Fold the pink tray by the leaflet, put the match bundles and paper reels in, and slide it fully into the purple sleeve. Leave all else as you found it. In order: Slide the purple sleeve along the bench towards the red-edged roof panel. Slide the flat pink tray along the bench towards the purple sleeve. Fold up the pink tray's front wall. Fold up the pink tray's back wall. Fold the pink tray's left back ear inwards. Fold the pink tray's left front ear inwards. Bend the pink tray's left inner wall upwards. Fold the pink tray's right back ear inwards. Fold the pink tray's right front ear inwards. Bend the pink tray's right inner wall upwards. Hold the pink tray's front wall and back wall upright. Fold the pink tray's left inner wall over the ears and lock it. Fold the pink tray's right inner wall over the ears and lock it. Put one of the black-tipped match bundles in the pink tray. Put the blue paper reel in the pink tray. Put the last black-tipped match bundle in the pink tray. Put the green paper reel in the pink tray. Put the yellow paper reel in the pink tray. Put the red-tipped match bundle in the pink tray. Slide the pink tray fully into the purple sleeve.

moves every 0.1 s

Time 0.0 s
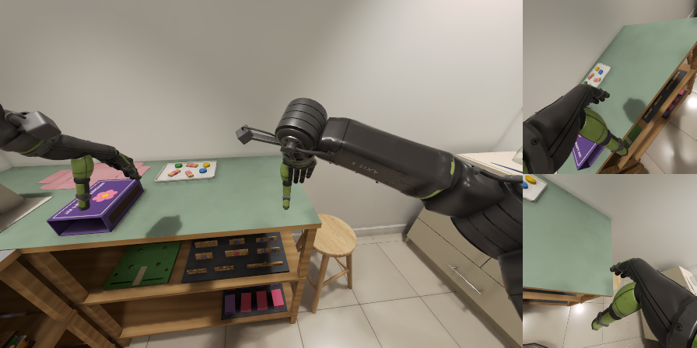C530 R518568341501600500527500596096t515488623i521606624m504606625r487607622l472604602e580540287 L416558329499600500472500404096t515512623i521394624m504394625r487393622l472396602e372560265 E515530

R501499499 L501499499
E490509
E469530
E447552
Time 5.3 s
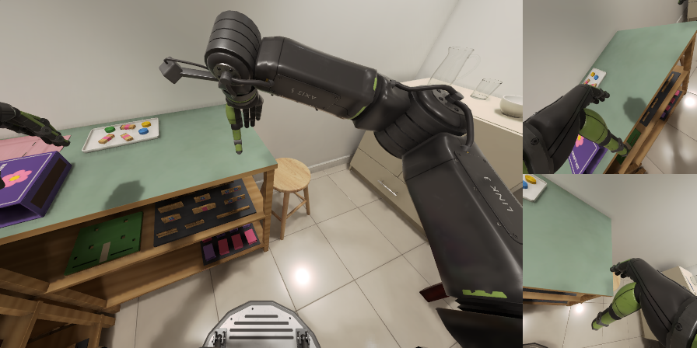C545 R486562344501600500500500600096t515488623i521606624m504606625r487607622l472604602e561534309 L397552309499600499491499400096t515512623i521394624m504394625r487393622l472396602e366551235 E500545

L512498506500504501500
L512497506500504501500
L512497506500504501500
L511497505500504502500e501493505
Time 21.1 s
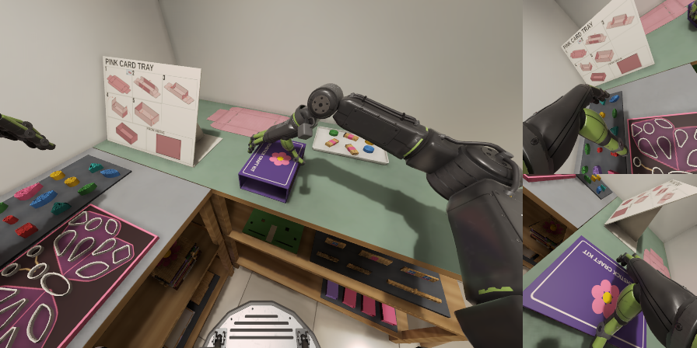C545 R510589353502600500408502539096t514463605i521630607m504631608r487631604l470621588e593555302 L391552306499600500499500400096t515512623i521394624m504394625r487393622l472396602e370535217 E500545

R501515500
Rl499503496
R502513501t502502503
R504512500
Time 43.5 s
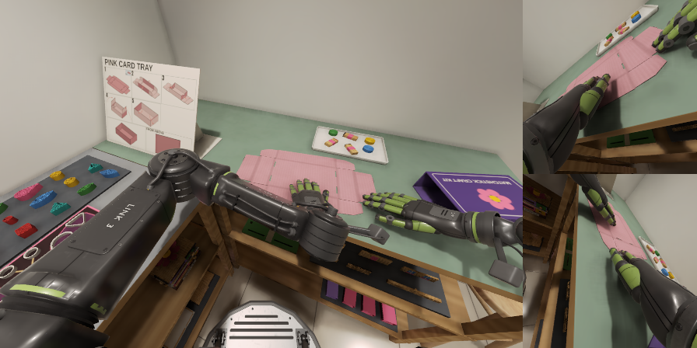C545 R588609302490599512438484577030t555604574i527644597m505655600r483645598l460623585e629543210 L533609314503598519485520403029t555396574i527357597m505346601r483355598l461379588e457563311 E500545

Rm495489511 Lm501508508
Li500500501m500508508r499501501
R504504499m495488511 L502503498m500508508
R509505495497504499500m495488512r499499501e498501495 L507504492i500502502r499501500
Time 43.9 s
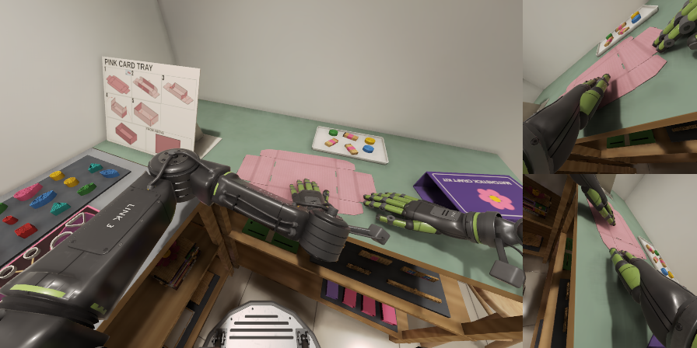C545 R588609302490599513438484577030t555604574i527644597m504655600r483645598l460623585e629543210 L533609314503598520485520403030t555396574i527357598m505346601r483356598l461379588e458563311 E500545

R512505493496505499500m496487512 L510505490i499503503m501508509l500501501
R509505495 L506504493m501508509l499498497
Rm496486513 L501504497497500501500i500501500r500502502
Rm496486514 Li500499499m501509509r500501501
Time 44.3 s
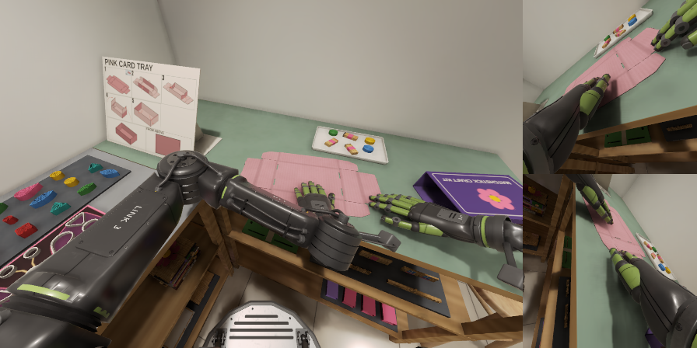C545 R591609300490599513441484579030t555604574i527644597m504655600r482645597l460623585e628543207 L536609312503598520486520403029t555396574i526357598m504346601r482356597l461380589e461564310 E500545

hold
R502504498 L499503500
R502502498m496485514 L499501500
R502499499m496485515 L499498500m501510510
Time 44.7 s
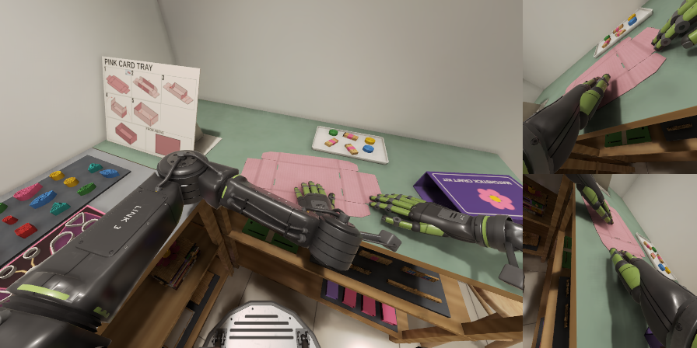C545 R591608300490599513441484579030t555604574i527644597m504654601r482644598l460623585e628543207 L536609311503598520486520403030t555396574i526356597m505347602r482357598l460379588e462563310 E500545

R502496499m496485514r501499501 L499494499r500500501
R502492499m497486513r501501499 L499490499
R501487498 L499486500m499507507r500499500
R499483499m499490508r500501499 L498482501m498505504r500499499e498487502
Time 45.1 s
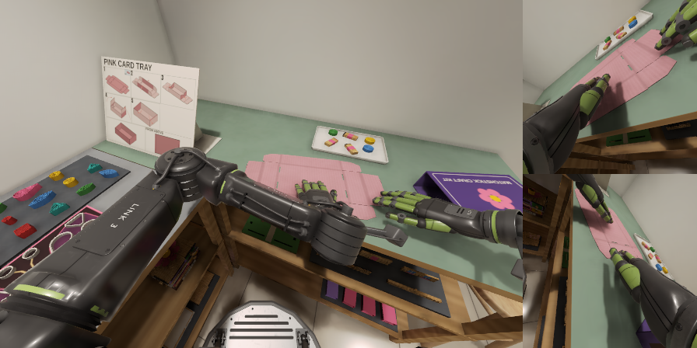C545 R591605300491599511441486580025t555604574i527644597m501644612r483645598l460623585e627543205 L536605311502598518485518403025t555396574i526356597m506355610r482356598l460379588e461562310 E500545

R497479502m500494505 L496477502m499495495e498478502
R491478507500498499500m503506495 L490475504499501500500m499491492
R482481514500492497500m503511491 L480476509497502500500m500491492e477464503
R475485522501487494500m503511491 L470477514496504500500e462463503
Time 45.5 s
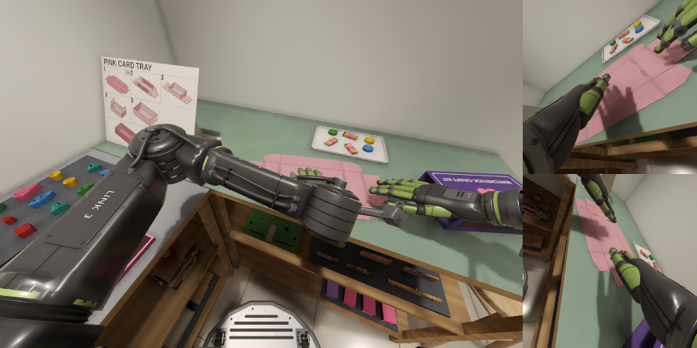C545 R587596303493599510437488577025t555604574i527644597m503645611r483645598l460623585e629543210 L531595313502599516484516403029t555396574i526356597m505347603r482355597l460379588e455550312 E500545

R470487527501485493500m501509491 L463474518496505500500
R468487529501484494500 L462475519495505501500m500499499
R467487529501483494500m500501499 L466479516496504501500
R467487529502484494500m500499500 L475485511498503501500m500499499
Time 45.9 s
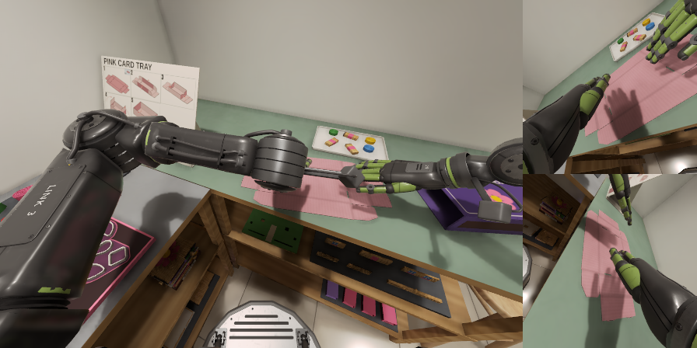C545 R573590316501599511417495556029t555604574i527644597m504651605r483645598l460623585e633551233 L515584320502600509476509403030t555396574i526356597m505346602r482355597l460379588e435543311 E500545

R467487529502484494500 L488492505m500499498
R468487528502484494500m500502497 L497497501499500500500
R467486528502484493500e482508559
R468487527501484494500 Lm500499498
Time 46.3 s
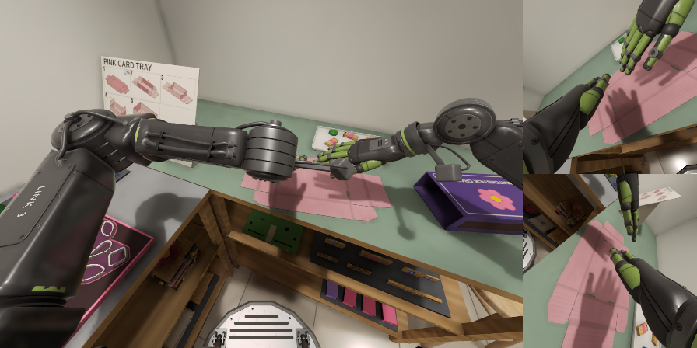C545 R559585329508599514406502534029t555604574i527644597m504653602r483645598l460623585e628558260 L513583321502600508476508403029t555396574i526356597m505348604r482355597l460379588e431543310 E500545

R471489524501486495500 Lm500499498
R478492517501489496500 Lm500498497
R489495507 Ll500501501
R497497501501499499500 Lm500497496l500498497
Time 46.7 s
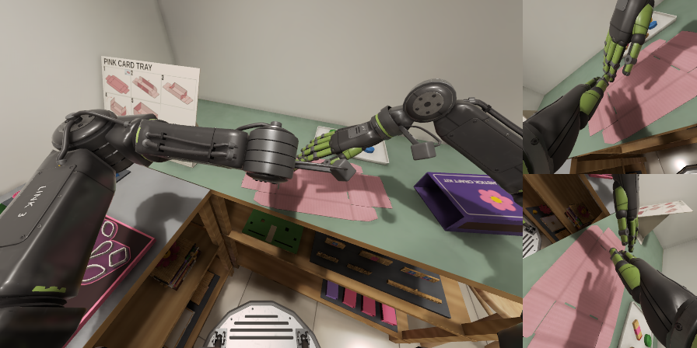C545 R552582335510598516403507522030t555604574i527644597m504653602r483645598l460623585e620559275 L514584321502600508476508403028t555396574i526356597m505349605r482355597l461380589e432543310 E500545

hold
R499499499
hold
hold
R498500499 L498500500
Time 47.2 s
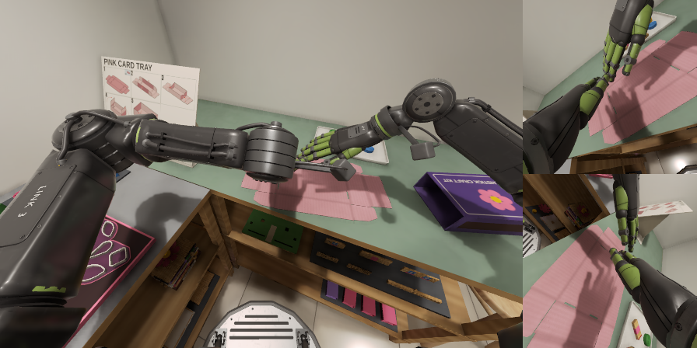C545 R552582336511598516403507522030t555604574i527644597m504653602r483645598l460623585e620559275 L514584321502600508476508403028t555396574i526356597m505349605r482355597l461379588e431543310 E500545

hold
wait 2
Lt502501501i500501501m500499498
Lt516514508i497507508m499512510r500505505l500501500
Lt523541526i493520518m499560520r502536522l501513509
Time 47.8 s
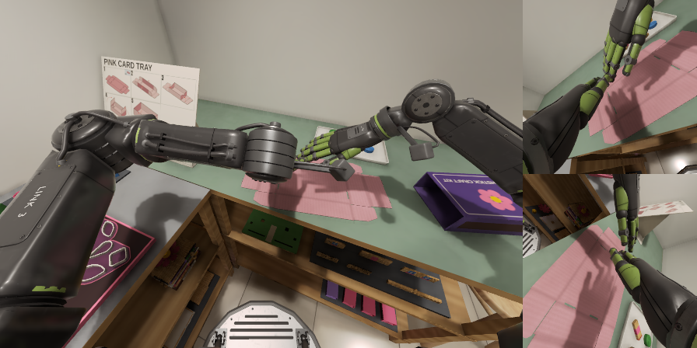C545 R552583336511598516403507522030t555604574i527644597m504653602r483645598l460623585e620559275 L513584321502600508476508403028t560399576i526358599m504353610r482356598l461380589e431543310 E500545

Lt507570542i491529522m500595494r505584512l508552514
Lt466589543i492528518m502587457r507595470l516576488
Lt445577526i496520510m503545451r506564450l515563462
Lt454548507i498510504m502511470r503521460l514527458
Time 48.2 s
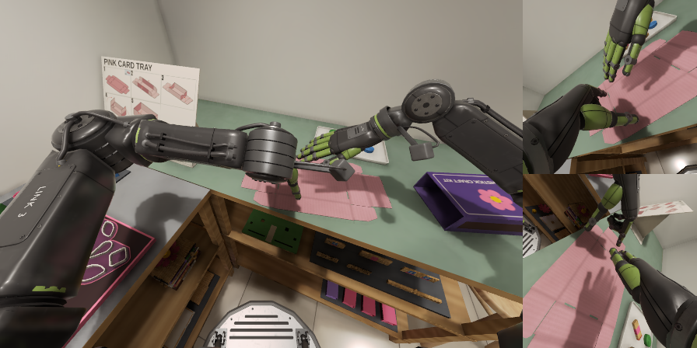C545 R552583336511598516403507522030t555604574i527644597m504653602r483645598l460623585e620559275 L513584321502600508476508403051t544489626i516391622m506455585r489458583l474458583e431543310 E500545

Lt473523497l506504480
Lt488510497m500500496r500500494l502500494
Rt502499501i499499502 Lt493504499m500500498l501500497
Rt516486508i496492508m500485512r500495505 Lr500500498l500500498
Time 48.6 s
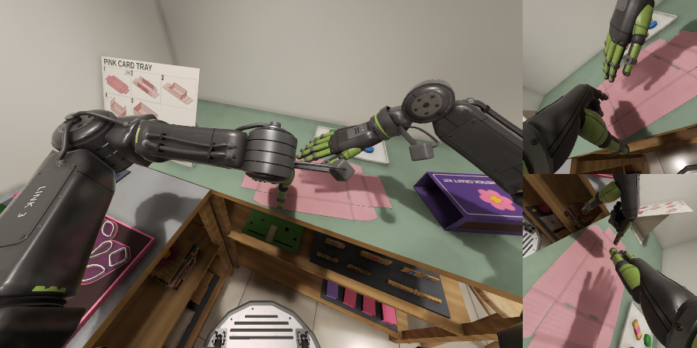C545 R552583336511598516403507522030t556604574i527644597m504653602r483645598l460623585e620559275 L513584321502600508476508403071t517512623i515397625m506456575r490460567l479461561e431543310 E500545

Rt522459526i492483516m499439524r501467520l501488510 Lr500500499l500500499
Rt506430541i490469522m501402498r505418513l509446518
Rt466412542i492470518m502412461r507404472l517421492
Rt445423526i496479511m502452454r506434452l516434464
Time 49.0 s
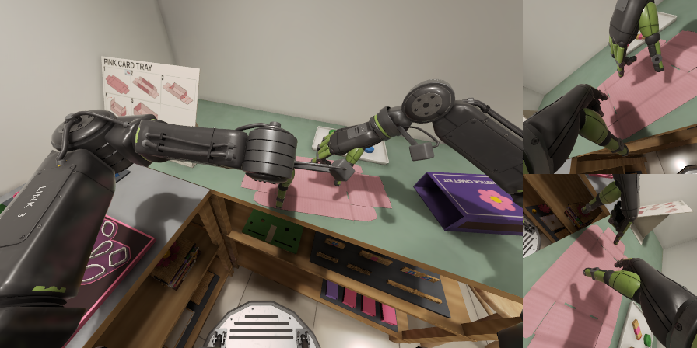C545 R552583336511598516403507522027t574553608i518620617m504570617r486584619l465588603e620559275 L513584321502600508476508403070t515512623i515397625m506456574r490460567l479461560e431543310 E500545

Rt450452508r503477460l515471461
Rt476477498m501498493l506496481
Rt489491497m501500495r500499493l501500493
Rt495496498r500500495l500501496
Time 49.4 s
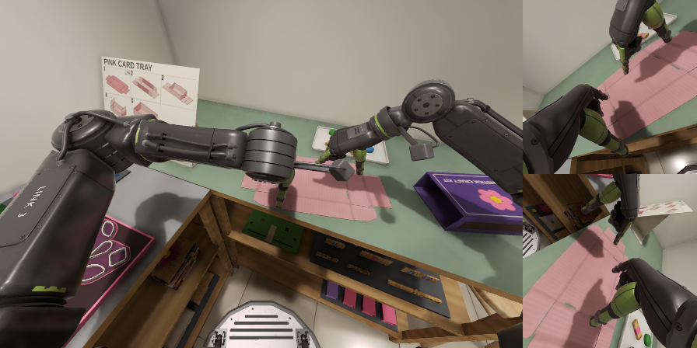C545 R552583336511598516403507522069t520490624i515606624m506543578r490540571l479538564e620559275 L513584321502600508476508403070t515512623i515397625m506456574r490460566l479461560e431543310 E500545

Rt496498499m500500497
hold
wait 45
R499502500t500503501i500498501 L502501499t500498501i500499500
R498505500500499500500t500505502i500496502 L505503498t500496501i500502500
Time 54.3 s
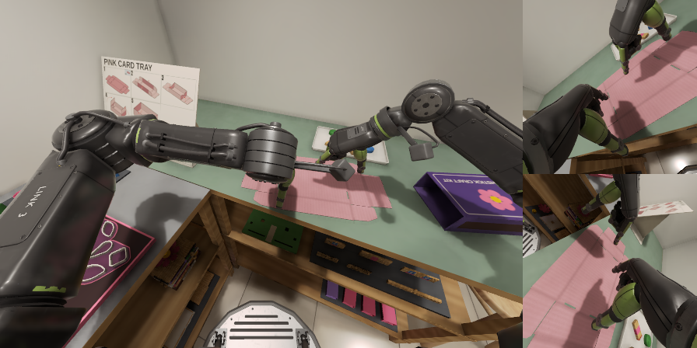C545 R552583336511598516403507522072t515487623i515606624m506544575r490540566l478539560e620559275 L513584321502600508476508403070t515512623i515397625m506456574r490460566l479461560e432543310 E500545

R498507500 L506504497t500498500i500501500
R498507500t500505501i500496501 L505504497t500493502i500509502m500500499r500500499l500500499
R498507500t500505501i500495501 L505505498t500495501i500503501m500501500
R497507500t500510502i500490502m500500498r500501498l501500498 L505505498t500494502i500507502m500500499
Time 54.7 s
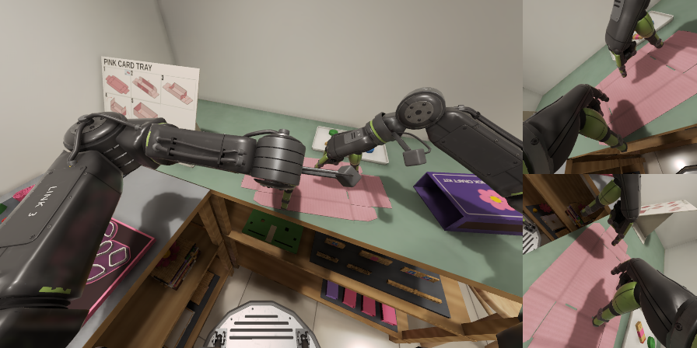C545 R551587336510598516402507521063t515494624i515600625m506544575r490540566l478539560e620560275 L516587320502600508476508403060t516505625i515403626m506456574r490460566l479461559e435545311 E500545

R497507500t500503500i500497500m500500499r500500499l501500500 L506504498t500499499i500501499m500500501
R498507500500499500500i500498499m500500501 L505504497t500499499i500502499l500500501
R499507500m500500501r500500501 L505504497i500500499
R499508500t500500499 L505504497t500497500i500503500
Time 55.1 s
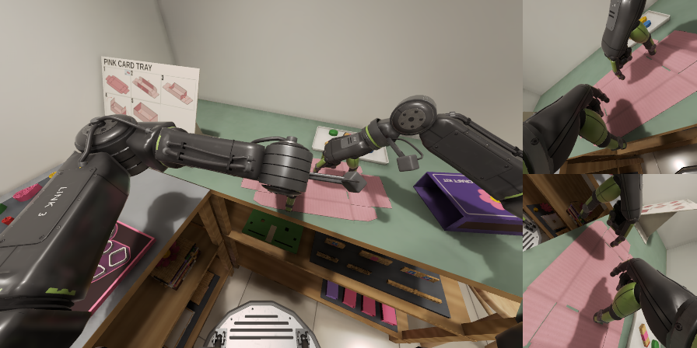C545 R551590337510598516402507520056t515498625i516594625m506543574r490540566l479539560e620562275 L519589320502600508476508403057t516503625i515406625m506457575r490460566l479461560e438546311 E500545

R498511499t500502500i500496500 L506504498t500495500i500504500
R498514499t500507501i500491501m500500497r500500498l500500498 L506504498i500504499
R499509499t500501499i500501500m499500500r499500500l500499500 L505504498t499496500i499504497
Rt500499499m500500501 L505505498500501500500t499497498i499505493
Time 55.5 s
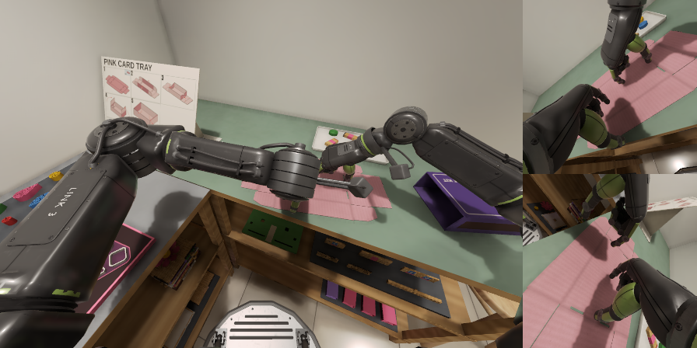C545 R550596337510598516402507520049t515502625i516589626m506544573r490540565l479539559e620564274 L522591319502600508476508403049t516498625i515411624m506457575r490460566l479461560e440547311 E500545

Rr500500501l500500501 L505505497t500496496i500504494
L505504497t500495493i500504493
L505504498t500496493i500502494
L505505498t499496492i500503493
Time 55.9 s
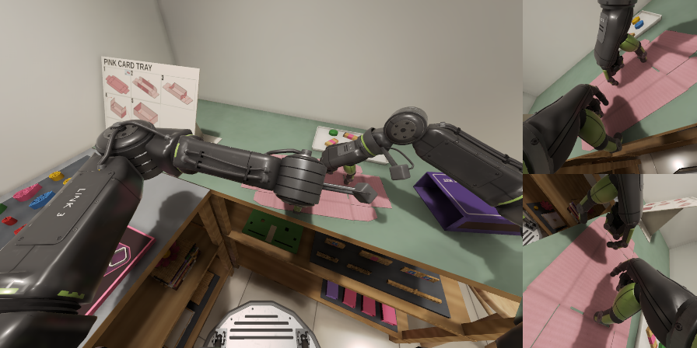C545 R550596337510598516402507520055t515499624i516594625m506544575r490540566l479539560e620564274 L525594318502600508475508404040t515492618i515417616m506457575r490460566l479461560e443549312 E500545

L504506498t500495495i500501500m500500499
L503507498t500492498i501507499m500500498r500500499l500499498
L502511498t500498498i500501500m500500499r500500501l500499500e504503500
Re501498499 L501514499t500497500i501505498m500500499r500500499l500500499
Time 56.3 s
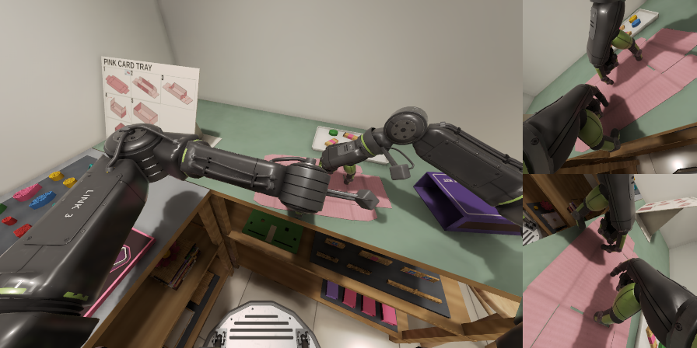C545 R550595337510598516402507520055t515499624i516594625m506544575r490540566l479539560e620564274 L526597318502600508475508404031t515485613i515422613m506456573r490460565l478461559e445550312 E500545

L500509499t501494499i501506497m500500497r500500497l501500497
Lt500502498i500498499m500500501r500500501l501500500
Lt500502499i500498500m500500501r500500501
Lt500505498i499494500m500500502l500500502
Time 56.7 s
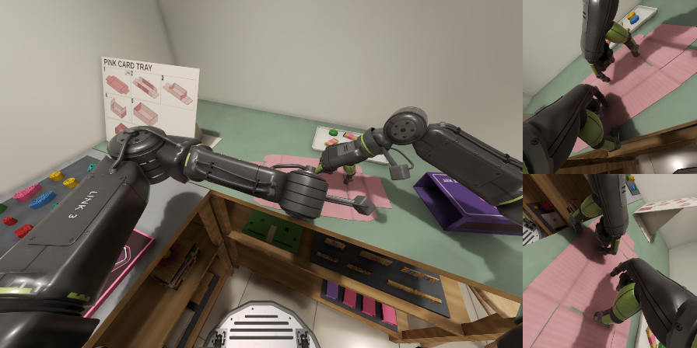C545 R550596337510598516402507520055t515499624i516594625m506544575r490540566l479539560e620563274 L527600318502600508475508404030t515485611i516422611m506457573r490460565l479461559e445551312 E500545

Lm500500501r500500501
hold
hold
L499498499
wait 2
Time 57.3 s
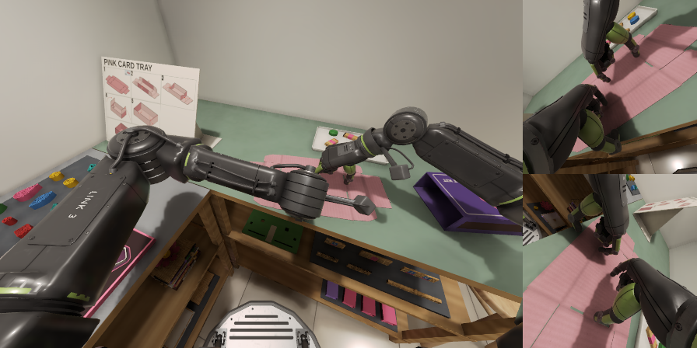C545 R550596337510598516402507520055t515499624i516594625m506544575r490540566l479539560e620563274 L527600318502600508475508404034t516487610i515419611m506457574r490460566l479461559e445551312 E500545

hold
R499502499
R499508499
R500511499
R500512499
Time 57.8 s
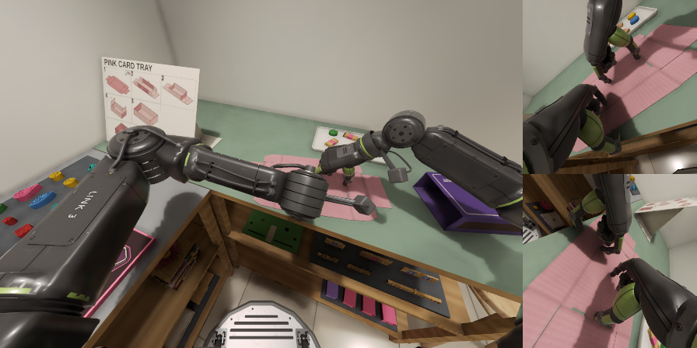C545 R550597337509598517402505520055t515499624i515594625m506544575r490540566l479539560e620564274 L527600318502600508475508404034t516487610i515419611m506457574r490460566l479461559e445551312 E500545

R500514499
R501516499
R501517499
R501518499i502501501
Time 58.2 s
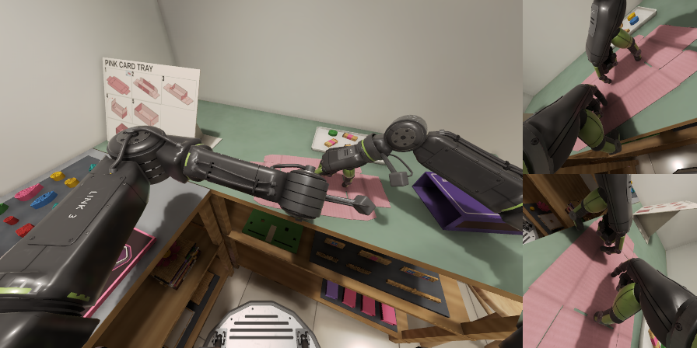C545 R550598337506598519402502520055t515499624i513594625m506544575r490540566l479539560e621565273 L527600318502600508475508404034t516487610i515419611m506457574r490460566l479461559e445551313 E500545

R501518499498500495500
Ri504500501
hold
R500518500i505500501
Rt500500501
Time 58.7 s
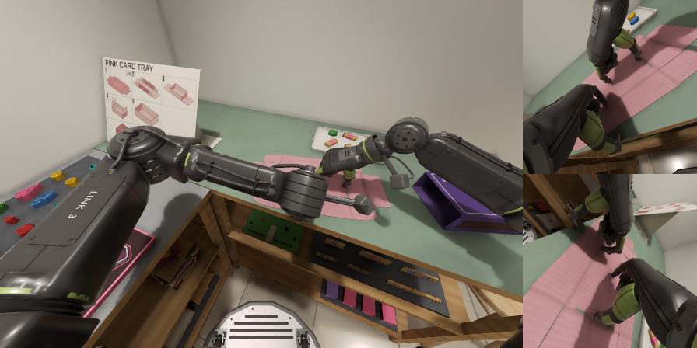C545 R550598337505598520402501520055t515499624i513594625m506544575r490540566l479539560e622565272 L527600318502600508475508404034t516487610i515419611m506457574r490460566l479461559e445551313 E500545

Ri506500502
Rt500501501
Ri507501501
Rt500502500i504498500m500500499 L499501502
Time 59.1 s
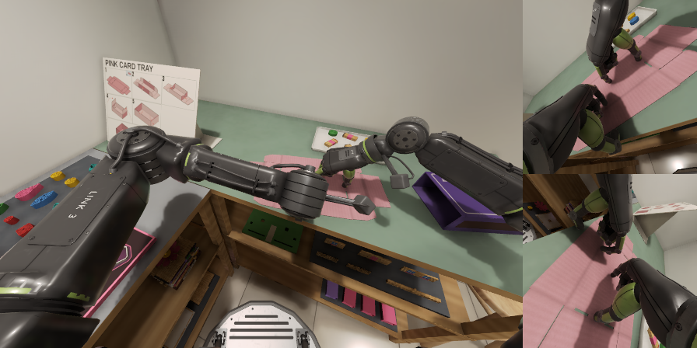C545 R550598337505598520402501520054t515499625i513594626m506544575r490540566l479539560e622565272 L527600318502600508475508404034t516487610i515419611m506457574r490460566l479461559e445551313 E500545

Rt500509501i502491501m500500497r500500498l500500498 L499503502
Rt500517501i502483501r500500497 L499504502
Rm500500497l501500497 L500504502
Rt501513500i503486501m500500497r500500497 L500504502
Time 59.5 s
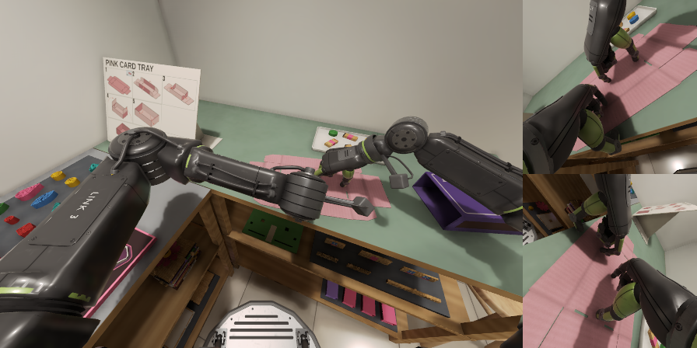C545 R550598337506598520402502520047t513505625i512592625m506544571r490540563l479539557e622565273 L527601318502600508475509404034t515487610i515419611m506457574r490460566l479461559e446552313 E500545

Rt502509500i503489501m500500497r500500497l501501497 L499500502
R503519500t503506500i504490501m500500497 L499500502
Rm500500497r500500497l500500498
Rm500500497l500500498
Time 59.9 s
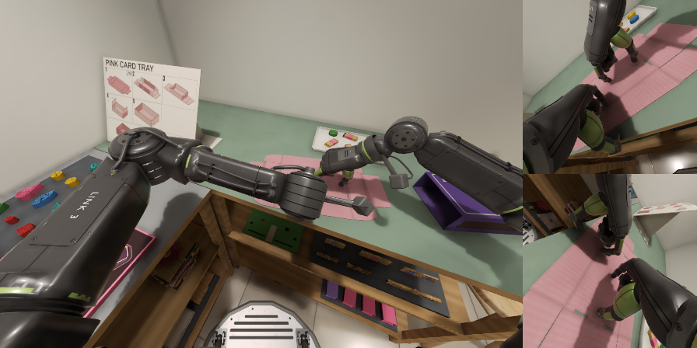C545 R550598337506598520402502520045t513507625i512592625m506544567r490540560l479540554e622565273 L527601318502600508475508404034t515487610i515419611m506457574r490460566l479461559e446552313 E500545

Rm500500497r500501497l500500498
hold
Rt502501500i503493501m500501497l500501498
Rt502499500i503495501m500501498r499501499 L500501505
Rt502497500i503497501m500500501r499501500l500501500 L501501508
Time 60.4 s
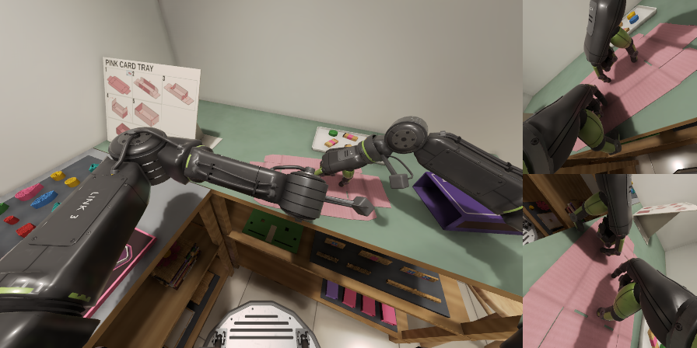C545 R550598337506598520402502520046t513508625i512592625m506545563r490541557l478541552e622565273 L527601319502600508475508404034t515487610i515419611m506457574r490460566l479461559e446552313 E500545

Rt502496500i503498501m500500503r500501502l500500502 L501501510t499501500
Rt502495500i503499501m500499504r500500503l501499503 L501501509
Rt502494500m500500504r500499503l501499503 L501501507
Ri504500501m500499504r500499503l501499503 L500501507t500498500
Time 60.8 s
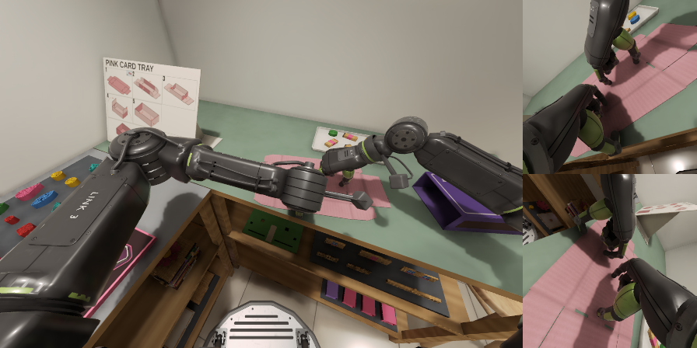C545 R550598337506598520402502520046t512507625i512593625m506544567r490542560l479540554e622565273 L528601321502600508475508404036t515489610i515419611m506457574r490460566l479461559e446552313 E500545

Rt503494500m500500503r500499503
Rm500500503l500500502 Lt500496500
Rr500500502
Rm500500502l500500501 Lt500495499
Ri503500501
Rr500500501l500499501 L500501507t500494498
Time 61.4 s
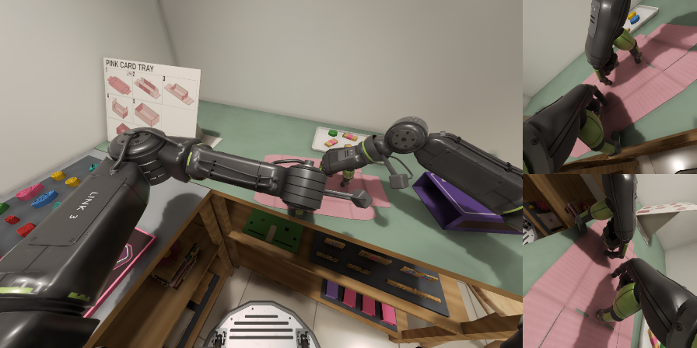C545 R550598337506598520402502520050t513504625i511593625m506544572r490541564l479540558e622565273 L528601322502600507475508404037t515490611i515419611m506457574r490460566l479461559e446552313 E500545

Rt502496500m500500501 L500500508
L500497508t500493498
Rt502498500i504499501 L500493507
Rt502502500i504496501m500500499r500500499l501501499 L501491507t500492497
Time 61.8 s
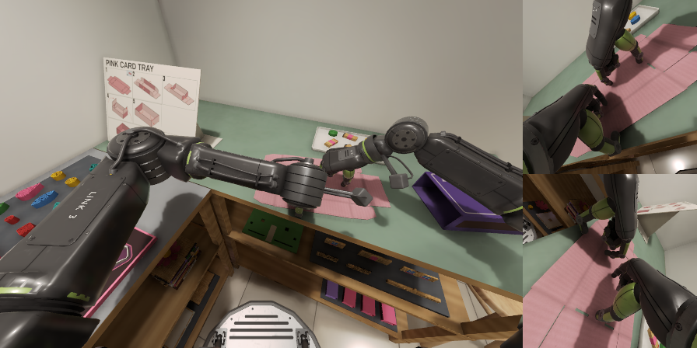C545 R551598337506598520402502520051t513502625i511594625m506544573r490541564l478539558e622565273 L528600322502600507474507404037t515490611i515419611m506457574r490460566l479461559e445552313 E500545

Rt502504500i504493501m500500497r500500497l501501498 L501490508t501492497
Rt502505500l501501497 L501490509t501491496
Rt502503500i504494501m500500497r500500497 L501490510
Rt502502500i504496501m500500497r500501498l500500498 L501490511
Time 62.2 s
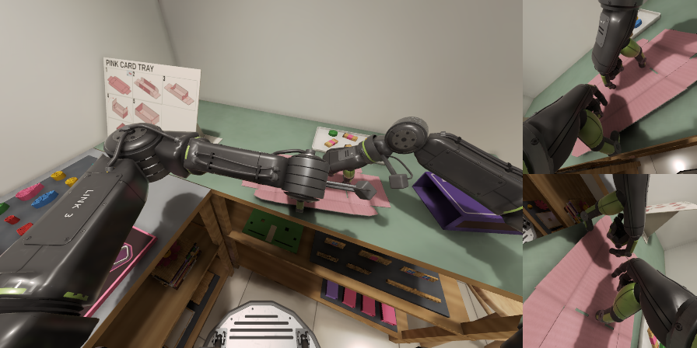C545 R551598337506598520402502521052t513502625i511594625m506544570r490541561l479540556e622565273 L528596323502600507474508404036t515489611i515419611m506457574r490460566l479461559e445550313 E500545

Rt502501500i504497501 L502491512t502491496
Rt502500500m501500500r500500501l500500501 L502494512t502491496
Ri504498501m500500502 L501497511
Rt502499500m500500503r500500502l500500502
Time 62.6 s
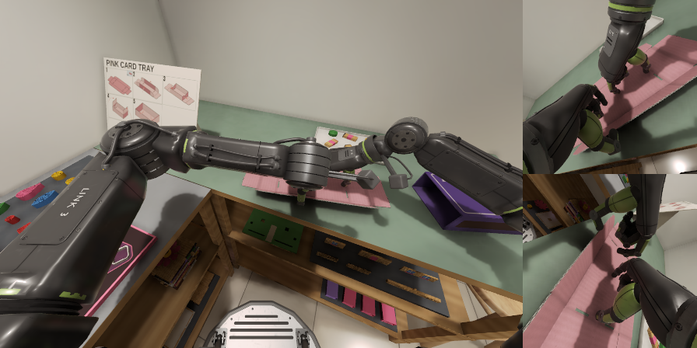C545 R551598338506598520402502521052t513502624i511594624m507544569r490541561l479540556e622565273 L528592325502600507474508404032t515485607i515419611m506457574r490460566l479461559e445548313 E500545

R501519499i504499501r500500502 Lt503494499
Rm500500502l500500502 L501504505t503496501
hold
Rt502498500r500500501 L501504504t503497502
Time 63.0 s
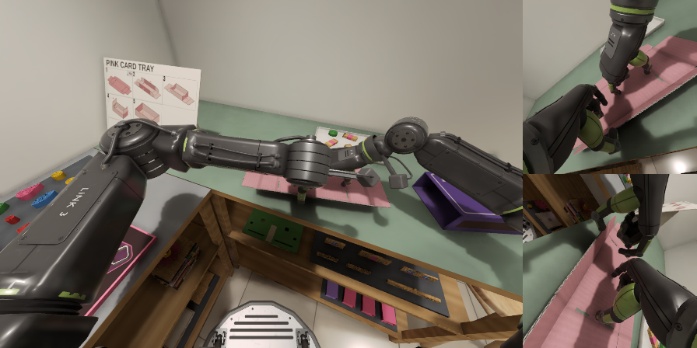C545 R551598338506598520402502521052t513502624i511594624m506544571r490541563l478540557e622565273 L528592326502600508475508404032t514485607i515419611m506457574r490460566l479461559e445548313 E500545

Rm500500501 L500503495
Rr500500501 L499503487t503496502
Rm500500501 L494507485t500501502e498499500
L489512489t498504501
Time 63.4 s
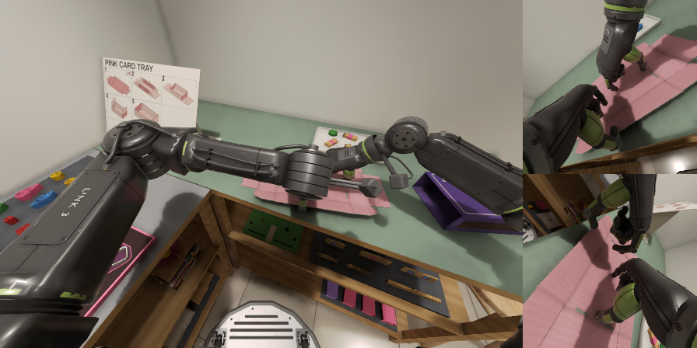C545 R550598337506598520402502520052t513502624i511594624m506544572r490541564l478540558e622565272 L527593320502600508475508404029t517482610i515419611m506457574r490460566l479461559e445548313 E500545

R501518498l501499501 L487514495501500499500t498505500
L488514501502500499500
L490510506502500500500
L493506509502500500500
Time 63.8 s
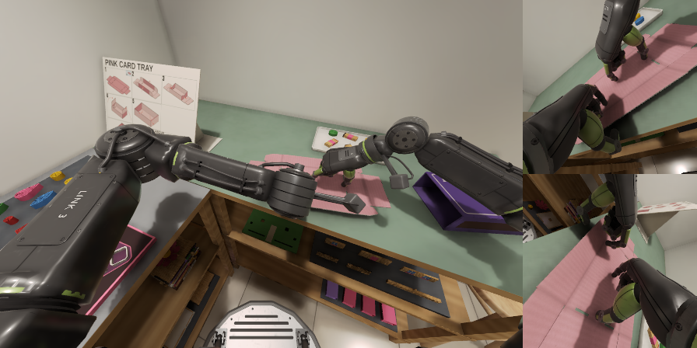C545 R551598337506598520402502520052t513502624i511594624m506544573r490541565l479539559e622565272 L522599320503599511475511404034t515487610i515419611m506457574r490460566l479461559e441551313 E500545

L496501512502500499500
L499498513502500499500
L500494511
L500490510
